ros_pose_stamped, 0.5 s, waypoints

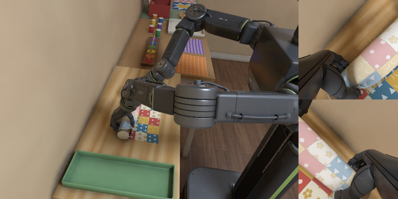R 575 -112 30, 16 0 -99, 98 8 16, 55, tips 13 6 105, 18 73 105, 3 73 105, -10 73 102, -23 75 92. L 579 76 29, -30 1 -95, -95 5 30, 44, tips 13 -11 104, 18 -68 105, 3 -67 105, -11 -66 102, -23 -64 92. Base. Camera 444 664 661, 6 -77 -63, -99 -14 7
right_pose: {position: {x: 0.5748, y: -0.1121, z: 0.0304}, orientation: {x: 0.676, y: 0.732, z: 0.054, w: 0.061}}
right_gripper: {position: 0.0549}
right_thumb: {thumb_x: 0.0126, thumb_y: 0.0056, thumb_z: 0.1045}
right_index: {index_x: 0.0180, index_y: 0.0732, index_z: 0.1053}
right_middle: {middle_x: 0.0029, middle_y: 0.0731, middle_z: 0.1051}
right_ring: {ring_x: -0.0103, ring_y: 0.0734, ring_z: 0.1024}
right_little: {little_x: -0.0229, little_y: 0.0752, little_z: 0.0916}
left_pose: {position: {x: 0.5786, y: 0.0762, z: 0.0291}, orientation: {x: 0.681, y: -0.716, z: -0.109, w: 0.105}}
left_gripper: {position: 0.0441}
left_thumb: {thumb_x: 0.0127, thumb_y: -0.0110, thumb_z: 0.1045}
left_index: {index_x: 0.0176, index_y: -0.0681, index_z: 0.1052}
left_middle: {middle_x: 0.0033, middle_y: -0.0673, middle_z: 0.1052}
left_ring: {ring_x: -0.0107, ring_y: -0.0660, ring_z: 0.1023}
left_little: {little_x: -0.0228, little_y: -0.0644, little_z: 0.0917}
base: {forward: 0.0000, left: 0.0000, turn_left: 0.000}

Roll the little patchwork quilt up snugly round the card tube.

right_pose: {position: {x: 0.5793, y: -0.1114, z: 0.0304}, orientation: {x: 0.663, y: 0.715, z: -0.152, w: -0.159}}
right_gripper: {position: 0.0359}
right_thumb: {thumb_x: 0.0125, thumb_y: 0.0175, thumb_z: 0.1045}
right_index: {index_x: 0.0180, index_y: 0.0612, index_z: 0.1053}
right_middle: {middle_x: 0.0030, middle_y: 0.0611, middle_z: 0.1051}
right_ring: {ring_x: -0.0103, ring_y: 0.0626, ring_z: 0.1024}
right_little: {little_x: -0.0228, little_y: 0.0641, little_z: 0.0917}
left_pose: {position: {x: 0.5732, y: 0.0742, z: 0.0316}, orientation: {x: 0.669, y: -0.709, z: 0.149, w: -0.165}}
left_gripper: {position: 0.0293}
left_thumb: {thumb_x: 0.0129, thumb_y: -0.0241, thumb_z: 0.1027}
left_index: {index_x: 0.0175, index_y: -0.0615, index_z: 0.1046}
left_middle: {middle_x: 0.0035, middle_y: -0.0643, middle_z: 0.1048}
left_ring: {ring_x: -0.0106, ring_y: -0.0621, ring_z: 0.1017}
left_little: {little_x: -0.0228, little_y: -0.0634, little_z: 0.0917}
base: {forward: -0.0002, left: -0.0001, turn_left: 0.000}
